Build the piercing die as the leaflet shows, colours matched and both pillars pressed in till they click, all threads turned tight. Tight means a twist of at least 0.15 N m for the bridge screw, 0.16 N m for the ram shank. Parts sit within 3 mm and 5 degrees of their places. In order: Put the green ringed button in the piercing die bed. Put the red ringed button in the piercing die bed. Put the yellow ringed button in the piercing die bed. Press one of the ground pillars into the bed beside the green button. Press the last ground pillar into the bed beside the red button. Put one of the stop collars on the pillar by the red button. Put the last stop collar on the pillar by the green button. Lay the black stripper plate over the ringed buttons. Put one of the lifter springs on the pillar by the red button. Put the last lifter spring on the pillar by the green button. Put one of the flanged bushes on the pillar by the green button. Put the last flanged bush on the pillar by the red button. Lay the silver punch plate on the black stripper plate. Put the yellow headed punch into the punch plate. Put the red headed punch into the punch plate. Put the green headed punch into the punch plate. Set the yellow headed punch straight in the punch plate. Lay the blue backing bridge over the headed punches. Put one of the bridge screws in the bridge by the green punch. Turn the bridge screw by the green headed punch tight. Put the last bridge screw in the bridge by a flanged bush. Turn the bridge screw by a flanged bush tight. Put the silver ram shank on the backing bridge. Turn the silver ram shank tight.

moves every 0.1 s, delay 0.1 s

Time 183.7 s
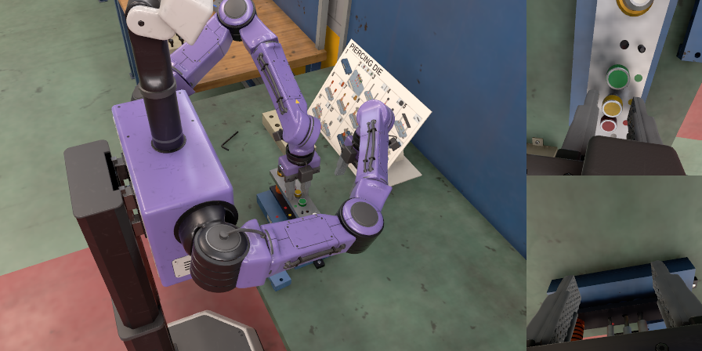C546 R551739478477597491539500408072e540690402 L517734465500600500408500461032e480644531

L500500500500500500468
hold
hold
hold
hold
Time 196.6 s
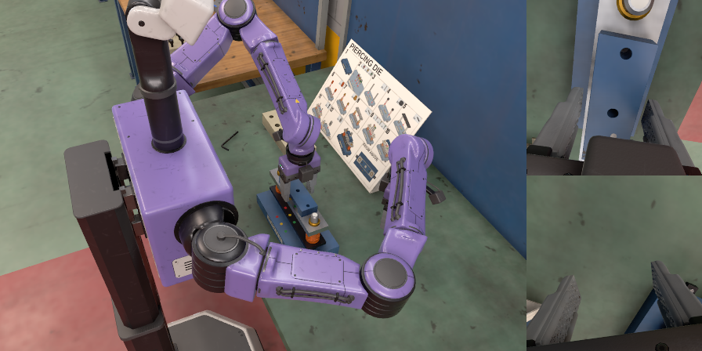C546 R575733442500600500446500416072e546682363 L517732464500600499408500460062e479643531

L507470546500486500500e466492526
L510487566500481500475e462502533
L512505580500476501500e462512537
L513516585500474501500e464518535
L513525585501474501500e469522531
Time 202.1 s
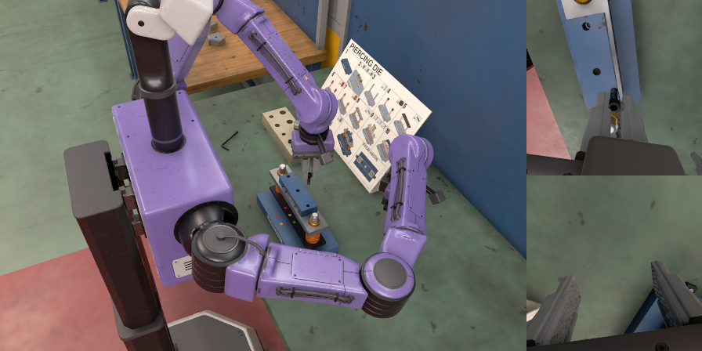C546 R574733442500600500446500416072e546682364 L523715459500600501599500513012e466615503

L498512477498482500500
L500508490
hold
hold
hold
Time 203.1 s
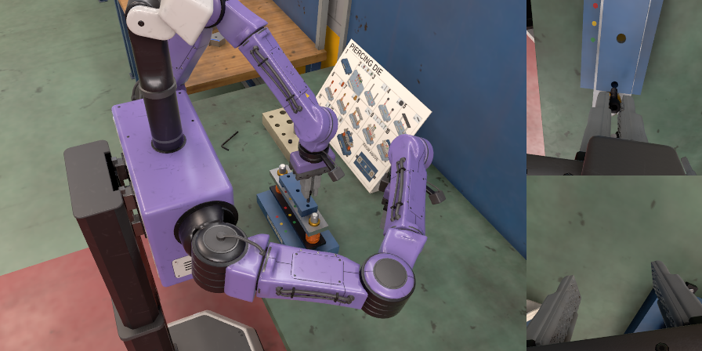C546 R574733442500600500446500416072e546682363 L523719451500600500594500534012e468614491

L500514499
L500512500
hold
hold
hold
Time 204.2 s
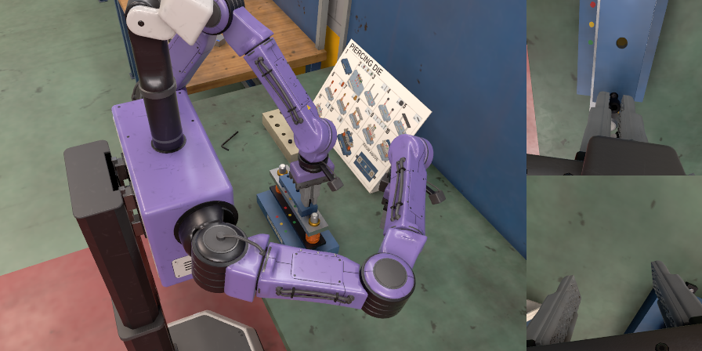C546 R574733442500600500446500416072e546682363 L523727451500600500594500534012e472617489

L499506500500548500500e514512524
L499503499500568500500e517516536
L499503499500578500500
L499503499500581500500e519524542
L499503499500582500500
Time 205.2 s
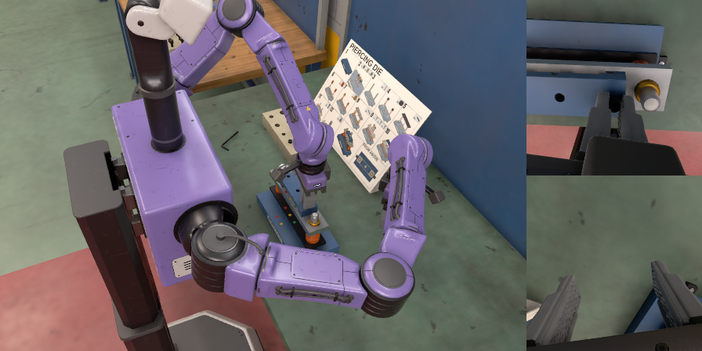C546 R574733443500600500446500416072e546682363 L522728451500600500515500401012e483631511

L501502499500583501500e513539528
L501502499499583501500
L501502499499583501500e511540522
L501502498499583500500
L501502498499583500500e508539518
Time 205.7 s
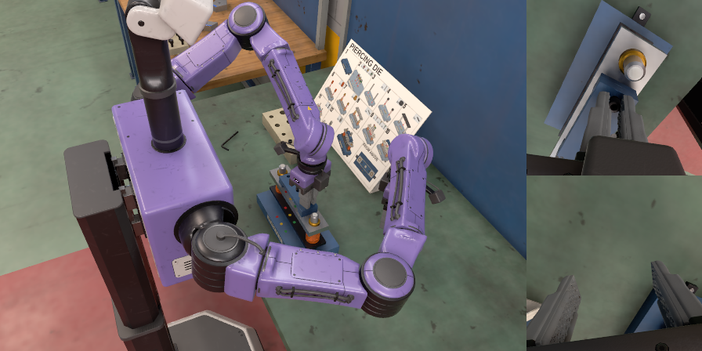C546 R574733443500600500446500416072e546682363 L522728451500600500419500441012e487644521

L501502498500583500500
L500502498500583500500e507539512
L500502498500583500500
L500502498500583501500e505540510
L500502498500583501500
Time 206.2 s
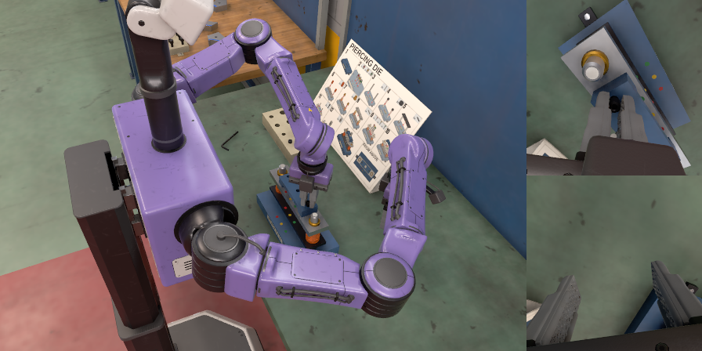C546 R574733443500600500446500416072e546682363 L523729451500600501410500545012e490658527

L500502498500583501500e504538505
L500502498499583501500
L500502498499583501500e502538503
L499502498499583501500
L499502498500583500500e501538499
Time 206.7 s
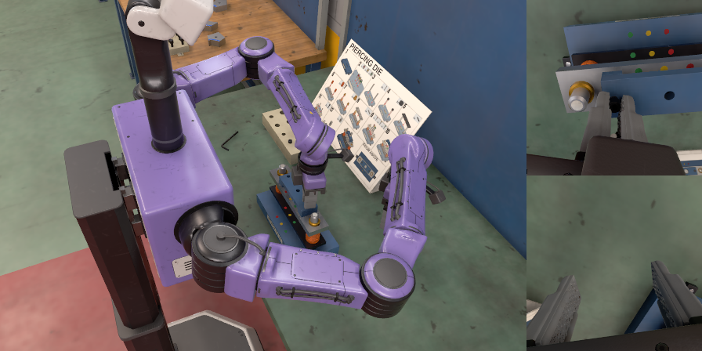C546 R574733442500600500446500416072e546682363 L523729451500600501498499600012e491671528

L499502498500583500500
L499502499500583500500e500536496
L499502499500583501500
L499502499500579501500e499534494
L500502499500559501500
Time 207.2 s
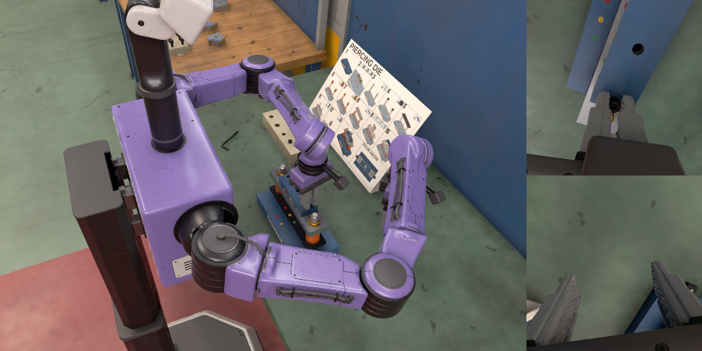C546 R574733442500600500446500416072e546682363 L523729451500600500588499548012e491683528

L500502499500535500500
hold
hold
hold
L500502500499501500500
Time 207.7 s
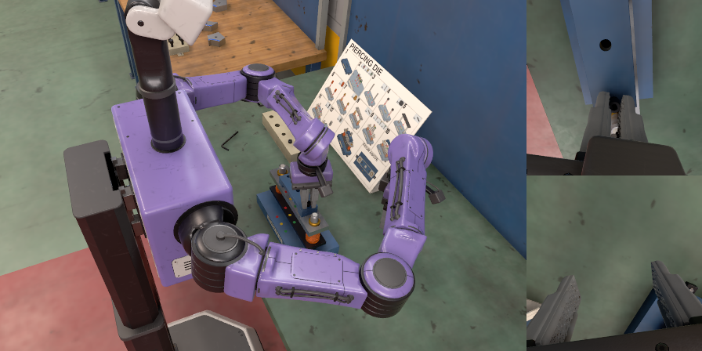C546 R574733443500600500446500416072e546682363 L523729451500600501600500509012e491689527

hold
hold
hold
L500502500500477500510
L500502500500453500500e501483503
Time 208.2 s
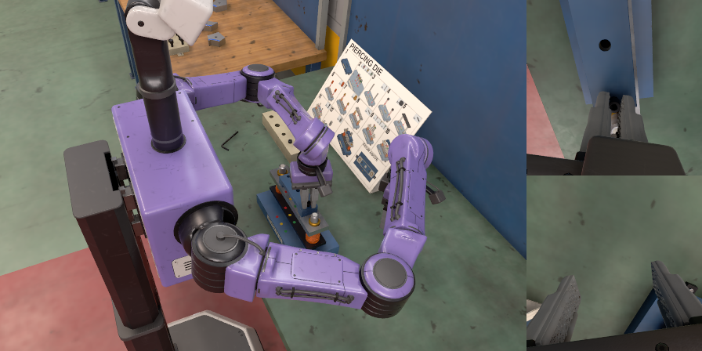C546 R574733442500600500446500416072e546682363 L523729451500600500600500508013e491690527

L501501500500432500500
L500499500500424500500e501472504
L500499500500422500500
L500499500500421500500e501470503
L500500500500421500500
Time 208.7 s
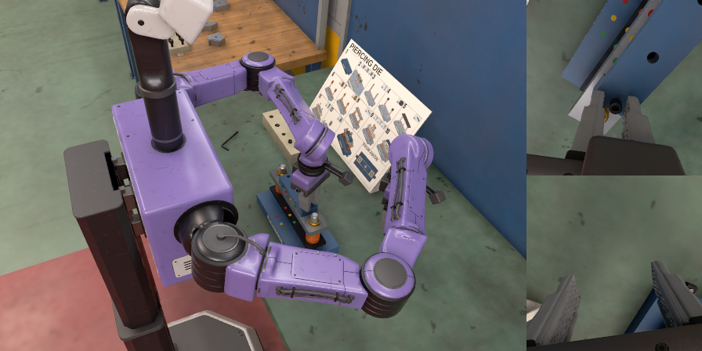C546 R574733442500600500446500416072e546682363 L523729451500600500558500582022e492681528

L500500500500421500500e499468500
L500500500500421499500e498468500
L500499500500421499500
L500499500500420499500e497469498
L499500500500420500500
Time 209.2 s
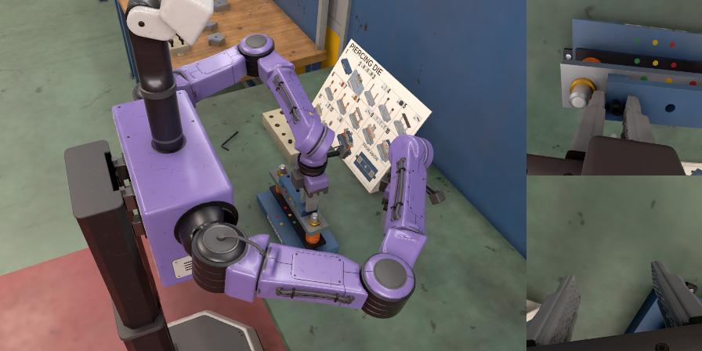C546 R574733442500600500446500416072e546682363 L523729451500600500458500591022e491669528

L499500500499420500500e496470495
L500500500500421500500
L500499501500421500500e495469492
L500499501500421500500
L500500501500421500500e494468489
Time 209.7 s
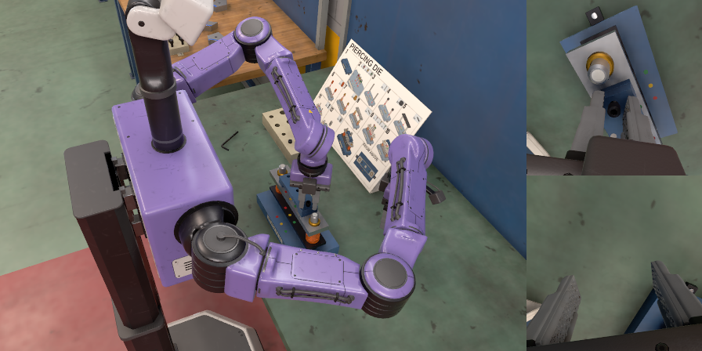C546 R574733442500600500446500416072e546682363 L523729451500600500400500508022e490656525

L500500500500421500500
L500500500500421500500e493468484
L500500500500421500500
L500500500500421500500e490468481
L500499500500421500500e489468478
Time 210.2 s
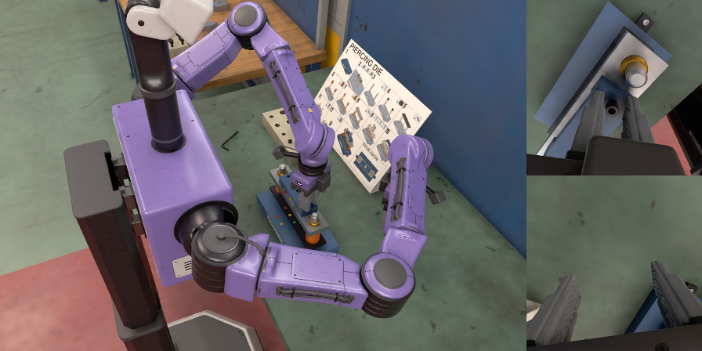C546 R574733442500600500446500416072e546682363 L523729451500600500443500418022e487643520

L500499500500421499500
L500499500500421499500e487468473
L500500501500420499500
L499500500500420500500e486472469
L499500501500421500500
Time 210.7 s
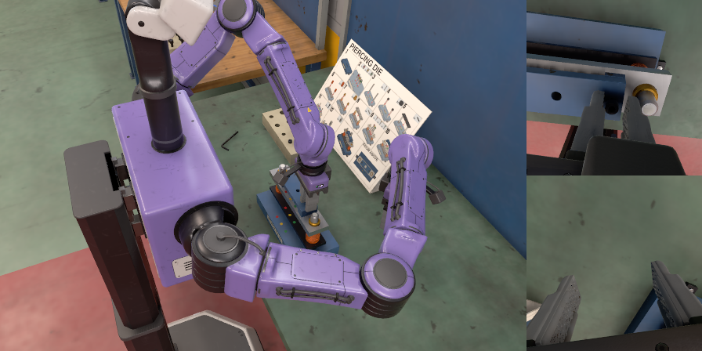C546 R574733442500600500446500416072e546682363 L523729451500600500543500410022e483631510

L500499500500421500500e485475465
L500499500500421500500
L500499500500421500500e484480461
L500500500500421499500
L500500500500425499500e483486462
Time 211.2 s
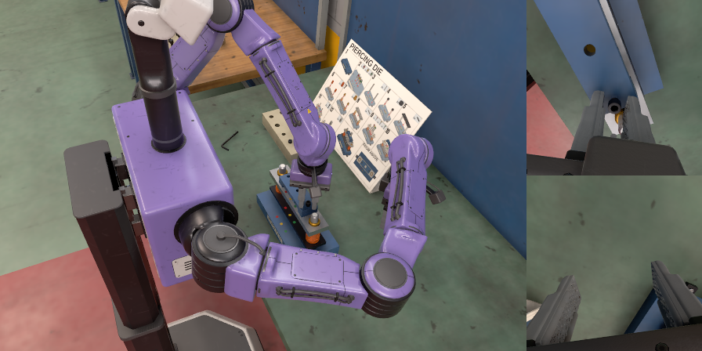C546 R574733442500600500446500416072e546682363 L522729451499600500600501493022e477621496

L500500501500444499500
L500500501500471500478
L500500501500511500500
L499500500500545501500e511508524
L499500500500569500500
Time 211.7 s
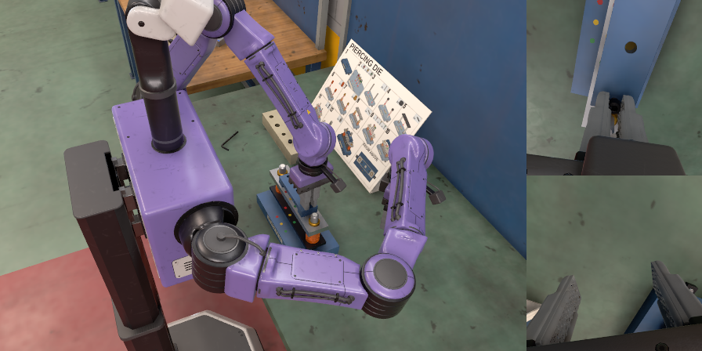C546 R575733442500600500446500416072e546682363 L523729451500600500591500541012e472617487

L499500500500580500500e518518543
L500500500500583500500
L500500500500584501500e519526545
L500500500500583501500
L501500500500583501500e518532541
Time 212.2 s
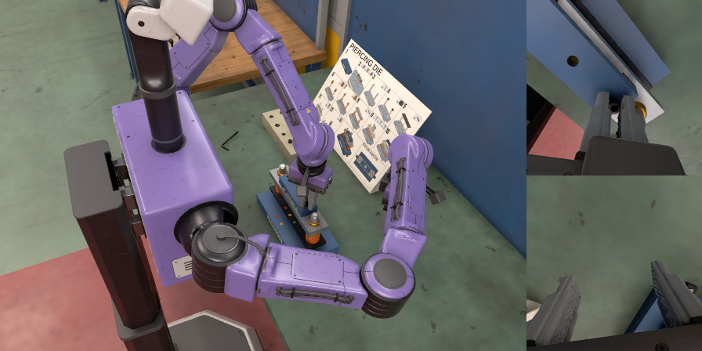C546 R574733442500600500446500416072e546682363 L522729451500600501582500442012e478623501

L501500500499583501500
L501501500499584500500e515535535
L502501499499584500500e514536532
L502501499499584500500
L502501499500583500500e511537526
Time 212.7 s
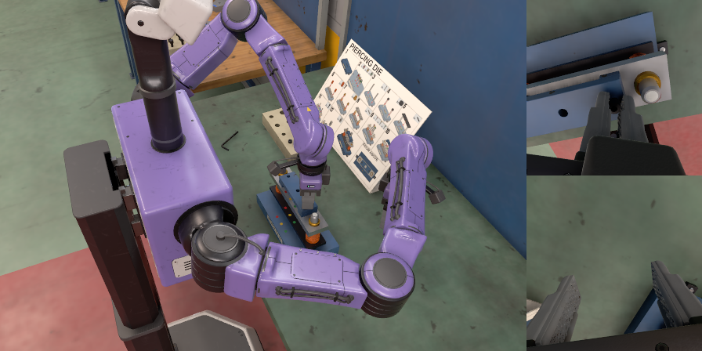C546 R574733443500600500446500416072e546682363 L522729451500600501484500401012e485635515

L502501499500583500500
L502501498500583500500e509539520
L501501498500584500500
L501501498499584501500e508538514
L501501498499584501500e507537512
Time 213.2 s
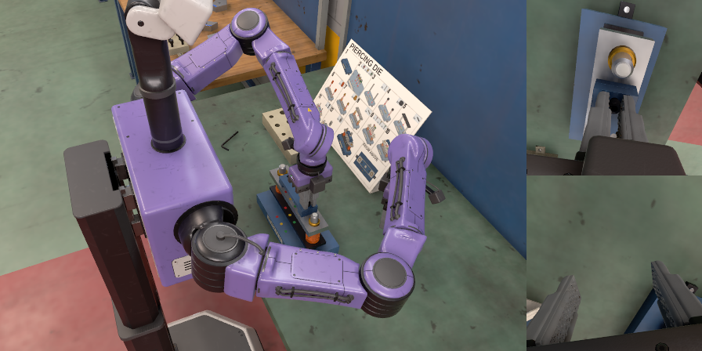C546 R574733443500600500446500416072e546682363 L522729451500600501405501470012e488649523

L501501497499583501500e506538512
L500501497499583500500
L500501497499583500500e504537508
L500501498500584500500
L500501498500584500500e503537504
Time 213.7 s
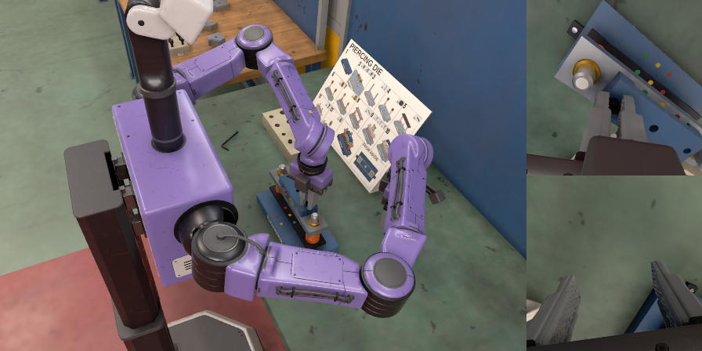C546 R574733443500600500446500416072e546682363 L523729451500600500430500571012e491662527

L499501498500584500500
L499501498500584501500e502536502
L499501498500584501500
L499501499500584501500e501538497
L499501499500584501500
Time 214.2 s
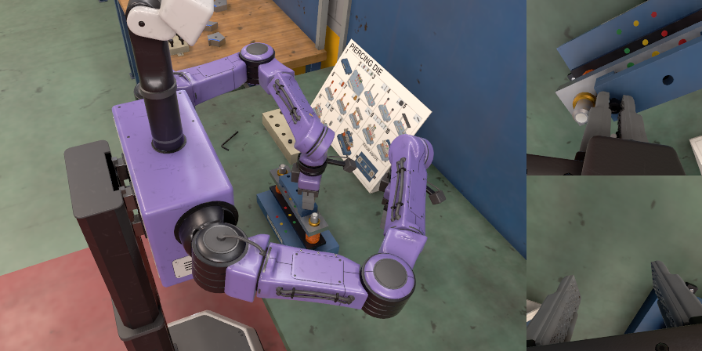C546 R575733442500600500446500416072e546682363 L523729451500600500533499594012e491675529

L499501499500584500500e499537496
L499501500500580500500
L500501500500559500500
L500501500500535501500
hold
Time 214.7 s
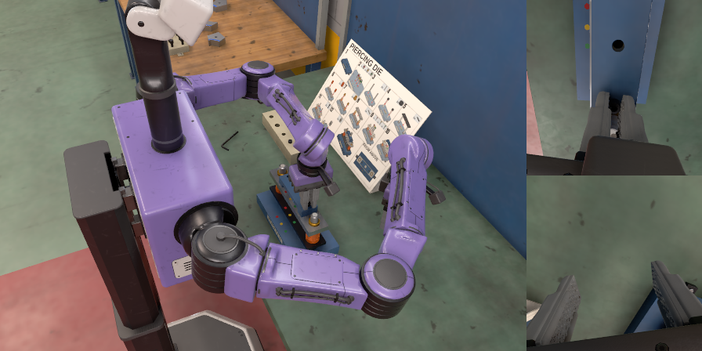C546 R574733442500600500446500416072e546682363 L523729451500600500597500523012e491687528

hold
L500501500500501500500
hold
hold
L500501500500475500510e500494502
L500501500500451500500
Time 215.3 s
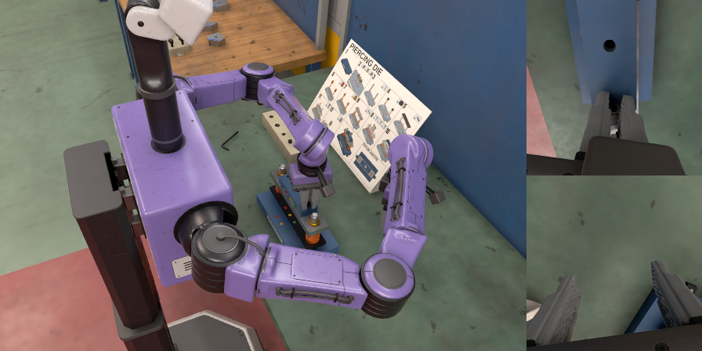C546 R574733442500600500446500416072e546682363 L522729451500600500599500515012e491689527

L500500500500429500500e501473505
L500499500500420500500e501470504
L500499500500417500500
L500499500500417500500e500468502
L500500500500417499500
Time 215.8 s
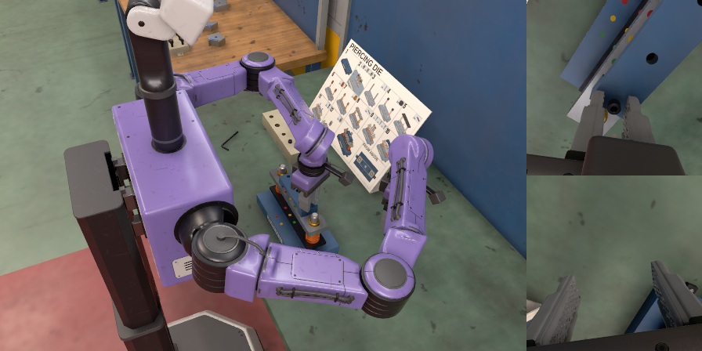C546 R574733442500600500446500416072e546682363 L523730451500600500557500582022e491680528

L500499500500417499500e498466501
L500499500500417499500
L499499500499417500500e497468497
L500499500499416500500e497468495
L500500500500416500500
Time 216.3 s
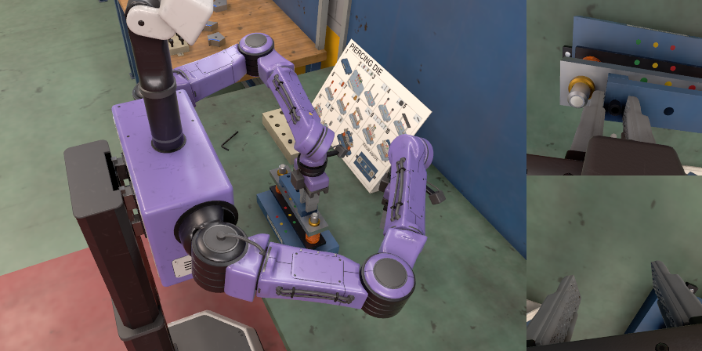C546 R574733442500600500446500416072e546682363 L523730451500600500453500588022e491667528

L500499500500416500500e496467493
L500499500500417500500
L500499500500417500500e494467491
L499500500500417500500
L500500500500417500500e493466485
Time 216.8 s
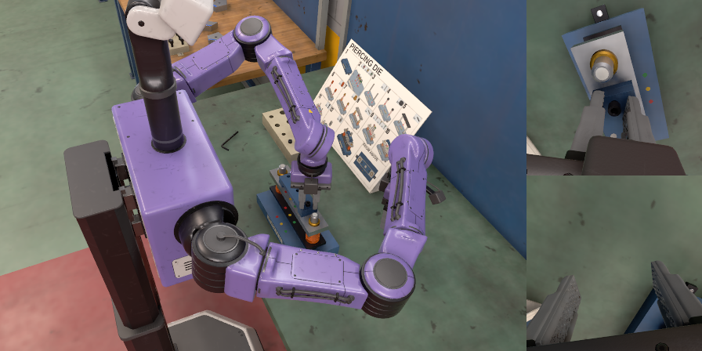C546 R574733442500600500446500416072e546682363 L523729451500600500400500497022e489654525

L500499500500417500500
L500499500500417500500e491466481
L500499500500417500500e490466479
L500499500500416500500
L500500500500416500500e488467474
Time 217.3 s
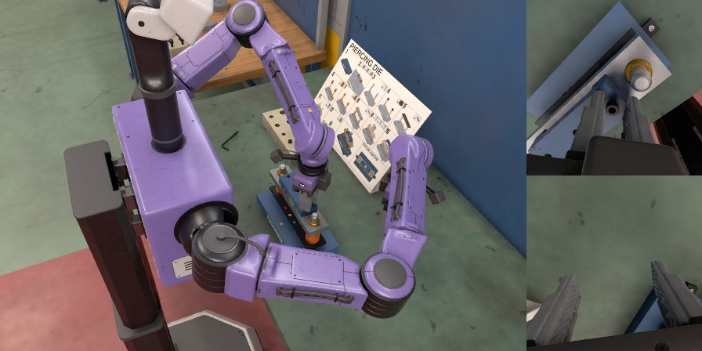C546 R574733442500600500446500416072e546682363 L523729451500600500457500410022e486640518

L500499500500417500500
L500500500500417499500e486469469
L500499501500417499500
L500499501500417499500e484472463
L500499501500417500500
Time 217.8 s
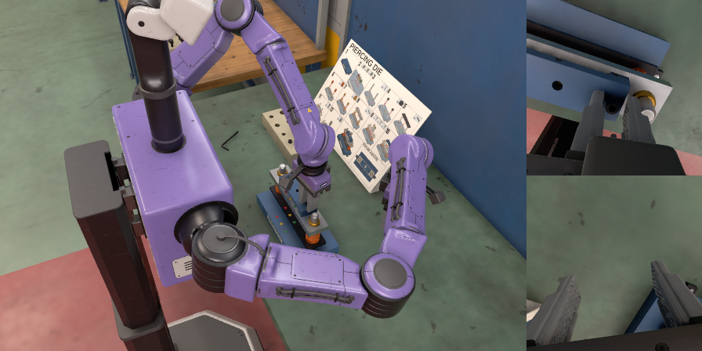C546 R574733442500600500446500416072e546682363 L523729451500600500562500421022e481627507

L500499500500417500500e483478460
L500500500500417500500
L500500500500421500500
L500500500500441500500e487489470
L500499500500469499478
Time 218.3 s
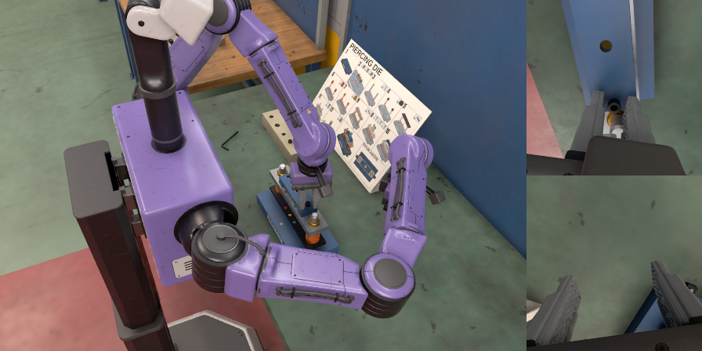C546 R574733442500600500446500416072e546682363 L523729451500600500598500519022e474619491

L500500500500510500500
L500500501500545500500e510508525
L500500501500569500500
L500500501500579500500e518519544
L500500501500582500500
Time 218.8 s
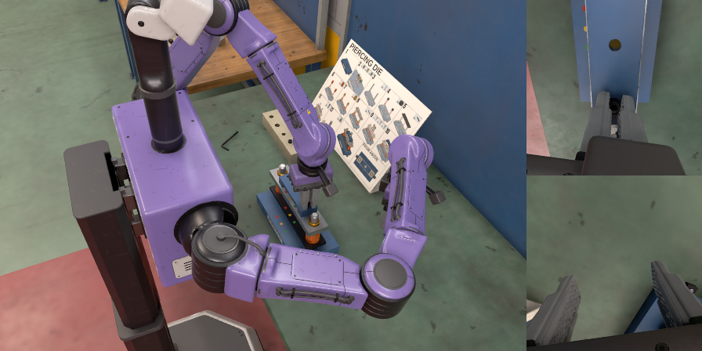C546 R574733442500600500446500416072e546682363 L523729451500600500599500512012e475619492

L501500501500583500500e518526544
L501500501500583500500
L501500501500584500500e517532540
L502500500500583501500
L502500500500584501500e515536534
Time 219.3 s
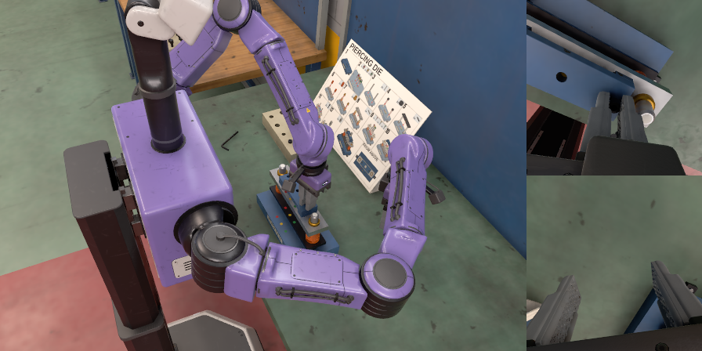C546 R574733442500600500446500416072e546682363 L522729451500600500556500417012e481628508

L502500500500583501500
L502500499499583500500e512537528
L502500499499583500500
L502500499499584500500e510538523
L502500498499584500500
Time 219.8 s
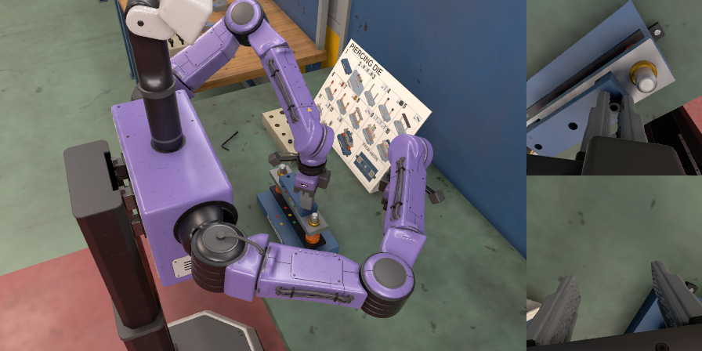C546 R574733443500600500446500416072e546682363 L522729451500600501451500413012e487641519

L502500498499584500500e508539518
L502500498499583500500
L501500498499583500500e506538513
L501500498499583500500
L501500498500584500500e505538509
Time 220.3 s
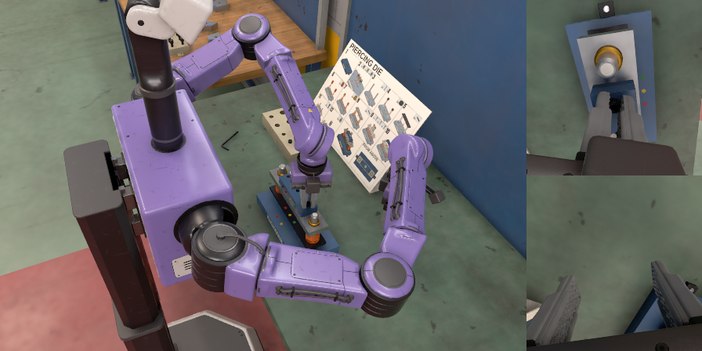C546 R574733443500600500446500416072e546682363 L522729451500600500400500505012e490655526

L500500498500584500500
L500500498500584500500e504536504
L500500498500584501500
L500501498500584501500e502537503
L499501498500584501500
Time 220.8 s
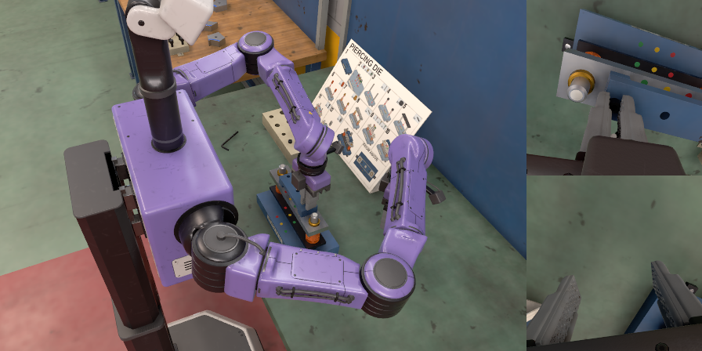C546 R574733442500600500446500416072e546682363 L523729451500600501460500592012e491668528

L499501499499584501500e501538499
L499501499499583501500
L499501499500584501500e499537498
L499501500500583500500
L500501500500580500500e498535495
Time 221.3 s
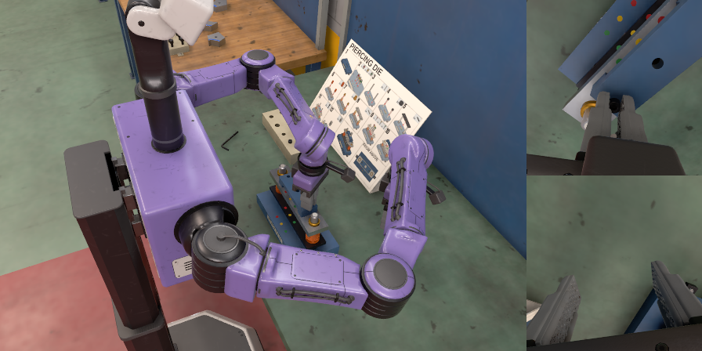C546 R574733442500600500446500416072e546682363 L523729451500600500572500569012e491684528

L500501500500559500500
L500501501500535500500
hold
hold
hold
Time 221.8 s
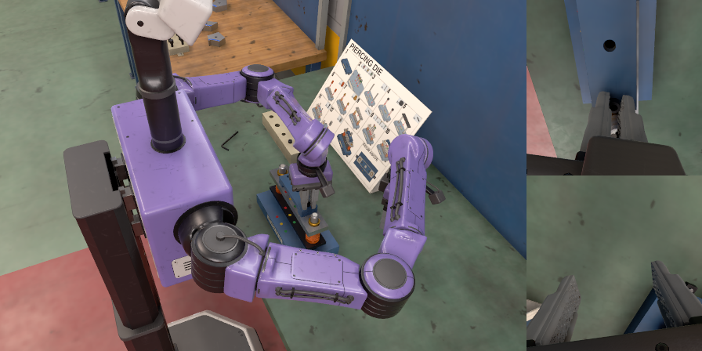C546 R574733442500600500446500416072e546682363 L522730451500600500599500514012e491690527

hold
L501500501500475500510
L501500501500451500500e502479503
L500500501500429500500
L499500500500420500500e501469505
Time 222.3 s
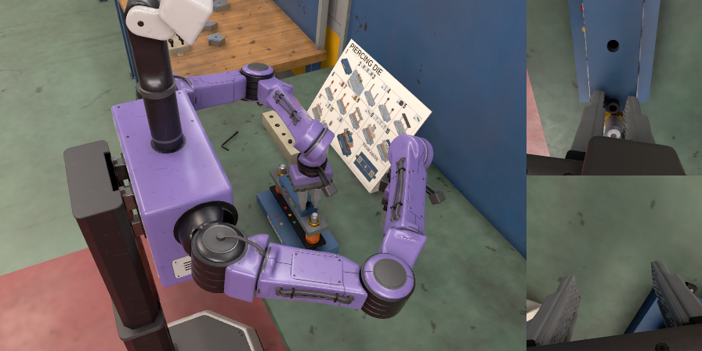C546 R574733442500600500446500416072e546682363 L523730451500600500596500530022e491688527

L499499499500417500500
L499499499499417500500e500470502
L500499500500417500500
L500500500499417500500e499468499
R500500500 L500500500500417500500e499466497
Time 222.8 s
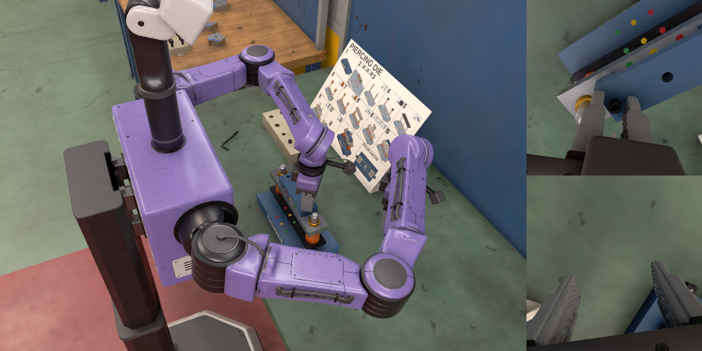C546 R574733442500600500446500416072e546682363 L523730451500600500520500598022e491675529

L500499500500416499500e498468497
L500499500500416500500
L500499500500416500500e497467494
L500499500500417500500
L500499500500417500500e496467490
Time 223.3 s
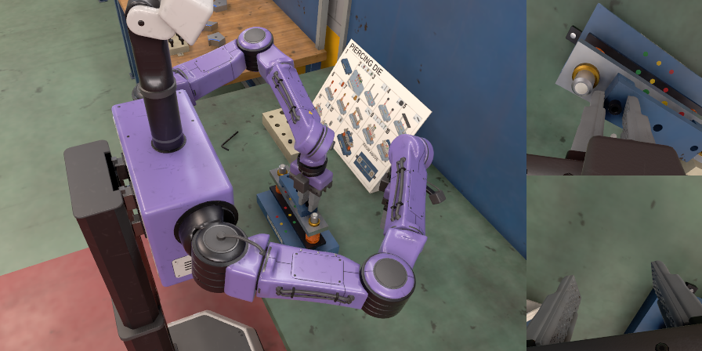C546 R574733442500600500446500416072e546682363 L523730451500600500421500561022e491662527

L500499500500417500500
L500499500500417500500e494467488
L500499500500417500500
L500500500500417500500e492466484
L500500500500416499500e491466482
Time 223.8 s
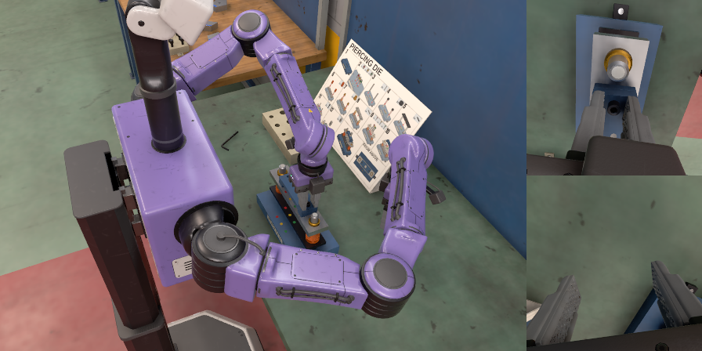C546 R574733442500600500446500416072e546682363 L523729451500600500410500457022e489649523

L499500500500416500500
L500499500500416500500e489466477
L500499501500417500500
L500499500500417500500e487467471
L500499501500417500500
